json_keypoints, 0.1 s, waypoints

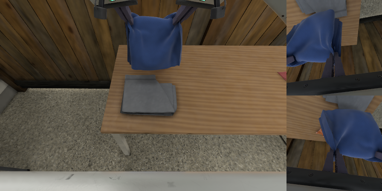R 667 -134 1127, 61 20 -77, -12 98 15, 6. L 667 55 1127, 61 -20 -77, 13 98 -16, 4. Base. Head 0 55. Camera 143 0 1352, 58 0 -81, 0 -100 0
{"right": {"points": [593.7, -157.8, 1219.0, 668.2, -147.2, 1124.6, 665.0, -121.4, 1128.6]}, "left": {"points": [593.5, 79.6, 1218.6, 668.2, 67.2, 1124.8, 665.2, 43.7, 1128.6]}, "base": [0.0, 0.0, 0.000], "head": [0.001, 0.952]}

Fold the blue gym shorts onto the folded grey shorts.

{"right": {"points": [623.9, -149.3, 1205.3, 703.9, -137.7, 1115.8, 700.7, -113.7, 1119.4]}, "left": {"points": [623.0, 87.3, 1205.0, 703.0, 74.2, 1115.9, 700.0, 52.5, 1119.2]}, "base": [0.0, 0.0, -0.001], "head": [0.001, 0.961]}
